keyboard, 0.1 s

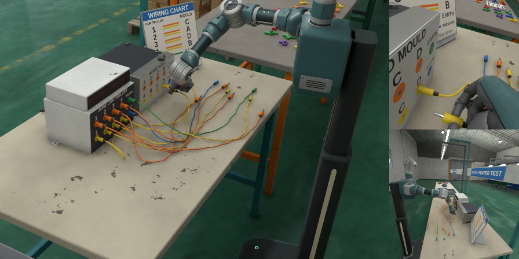R -15 1034 1952, -34 91 24, 52 -3 86, 1, tips 17 35 106, 19 56 108, 7 45 63, -10 41 57, -22 41 51. Base. Camera 1948, 4 53 85, 100 -7 0

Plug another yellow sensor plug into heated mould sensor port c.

> a5 f6 w2 q1 x1 thumb 0 1 -1 index 0 -2 -1 ring 0 2 -1
